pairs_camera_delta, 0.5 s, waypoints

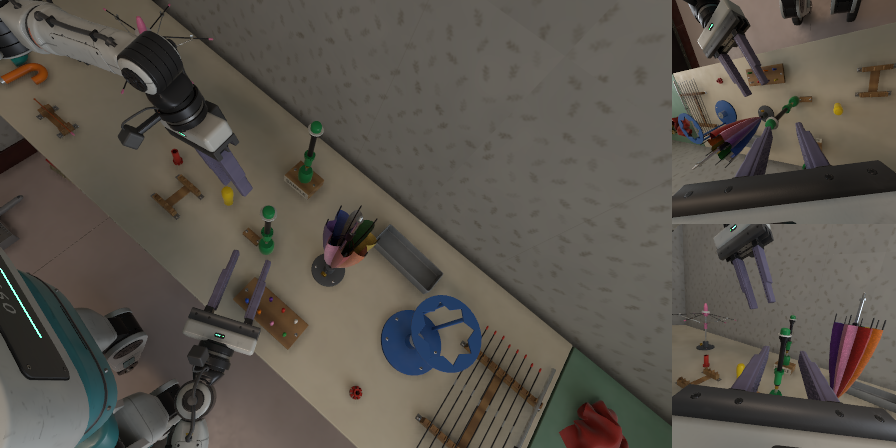R -171 77 743, 26 -86 43, 95 32 6, 54. L -191 -79 703, 20 51 84, -78 -43 45, 44. Base. Camera 935, 19 -39 -90

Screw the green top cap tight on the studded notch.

done
